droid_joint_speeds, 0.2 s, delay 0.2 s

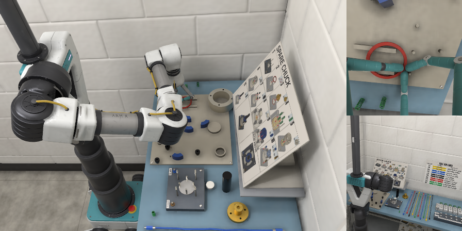R joints 65 -9 -99 96 64 -89 -49, 348 257 -22, 1 0 -100, -91 40 -1, 6, tips 0 -8 166, 8 5 167, -9 5 167. Torso joints 435. Base. Camera 482 -727 1073, -10 64 -76, 99 5 -9

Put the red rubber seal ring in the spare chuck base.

[0.04, 0.01, 0.05, 0.05, 0.04, -0.05, 0.02, 1.00, 0.000, 0.000, 0.000, 0.000, 0.000, 0.000, 0.002, -0.005, 0.000, 0.000, 0.000, 0.000, 0.00]
